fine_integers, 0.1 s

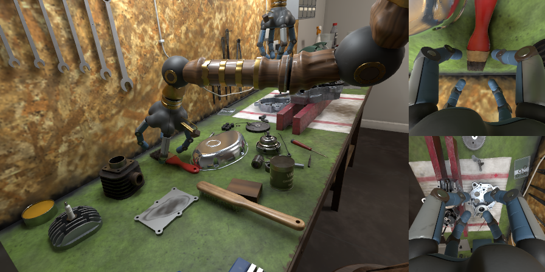R 613 -355 267, 2 2 -100, 68 -73 0, 49, tips 0 -34 179, 35 0 179, 0 35 179, -35 0 179. L 786 194 47, 44 -1 -90, -62 72 -32, 93, tips 0 56 179, 56 0 179, 0 -56 179, -56 0 179. Camera 217 641 387, 59 -70 -41, -79 -61 -10
61297,-35455,26656,-29159,-11502,-432,4935,0,-3444,17879,3451,3,17867,-2,3451,17867,-3452,2,17867,78560,19359,4728,-10186,25090,-2511,9293,0,5643,17899,5635,-5,17879,-1,-5610,17884,-5606,2,17884

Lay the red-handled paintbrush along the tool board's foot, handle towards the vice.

61290,-35469,26648,-29166,-11504,-441,4911,0,-3400,17863,3490,3,17882,-2,3490,17882,-3490,2,17882,78479,19370,3632,-10211,25088,-2497,9302,0,5651,17897,5645,-5,17873,-1,-5618,17877,-5615,2,17877
